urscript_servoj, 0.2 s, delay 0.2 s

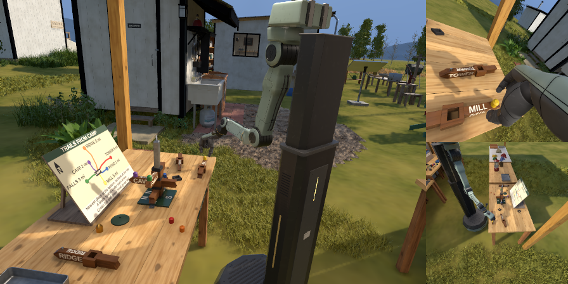R joints 11 7 86 21 -58 -22, 624 -20 94, 2 13 -99, 99 13 4, 34, tips 19 20 149, 19 95 150, 8 53 85, -13 49 77. Torso joints 760. Base. Camera -691 957 740, 74 -58 -33, -61 -79 5
servoj([0.1992, 0.1187, 1.5018, 0.3578, -1.0151, -0.3794])
rq_move(179)
set_thumb([0.019, 0.020, 0.149])
set_index([0.019, 0.095, 0.150])
set_middle([0.008, 0.053, 0.085])
set_ring([-0.013, 0.049, 0.077])
set_torso([0.760])
set_base([0.000, 0.000, 0.0000])

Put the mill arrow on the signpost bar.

servoj([0.2917, 0.1772, 1.4293, 0.6281, -1.2351, -0.7118])
rq_move(168)
set_thumb([0.020, 0.016, 0.149])
set_index([0.019, 0.097, 0.150])
set_middle([0.008, 0.053, 0.090])
set_ring([-0.014, 0.049, 0.079])
set_base([0.000, 0.000, -0.0001])
